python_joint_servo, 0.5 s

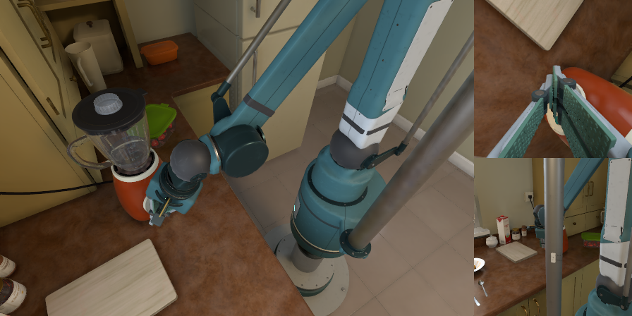R joints -41 3 139 -17 69 135, 541 333 81, 45 3 -89, 89 -3 45, 0. Torso joints 123. Camera 224 622 741, 18 -63 -75, -96 -27 0
arm.servo_j([-0.717, 0.058, 2.421, -0.301, 1.204, 2.364])
arm.gripper.move(0.000)
torso.move(0.123)

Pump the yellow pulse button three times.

arm.servo_j([-0.700, 0.065, 2.422, -0.294, 1.198, 2.344])
